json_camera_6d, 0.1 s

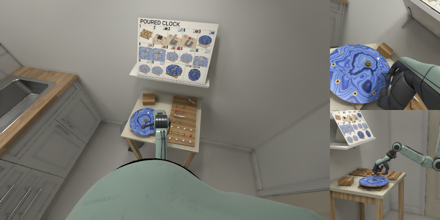R -48 95 889, 0 58 81, -8 -81 58, 11, tips 23 35 129, 24 78 130, 8 52 89, -13 48 79. Base. Head -17 53. Camera 822, 0 -61 -80
{"arm": {"position": [-0.048, 0.095, 0.889], "rotation": [-0.997, 0.067, -0.048, -0.083, -0.809, 0.582], "gripper": 0.011, "thumb": [0.023, 0.035, 0.129], "index": [0.024, 0.078, 0.130], "middle": [0.008, 0.052, 0.089], "ring": [-0.013, 0.048, 0.079]}, "base": [0.000, 0.000, 0.000], "head": [-0.300, 0.920]}

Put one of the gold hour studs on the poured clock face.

{"arm": {"position": [-0.006, 0.111, 0.882], "rotation": [-0.962, 0.216, -0.165, -0.271, -0.774, 0.572], "gripper": 0.011, "thumb": [0.023, 0.035, 0.129], "index": [0.023, 0.078, 0.130], "middle": [0.008, 0.052, 0.089], "ring": [-0.013, 0.048, 0.079]}, "base": [0.000, 0.000, -0.001], "head": [-0.298, 0.920]}
